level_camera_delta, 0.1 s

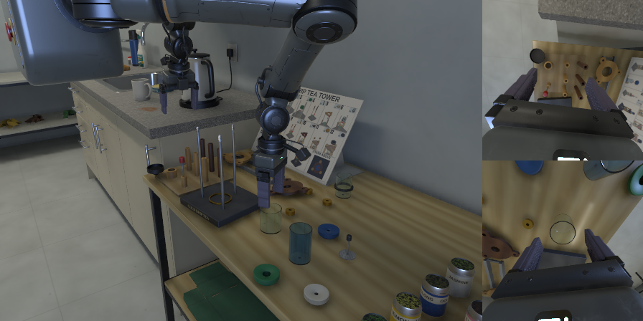R 67 449 858, 0 100 0, -45 0 -89, 82. L -214 304 1225, -10 98 18, 88 0 47, 94. Base. Camera 1312, -1 38 93, 100 2 0

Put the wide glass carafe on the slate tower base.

R499522500500500499500 L500500500 B500500500
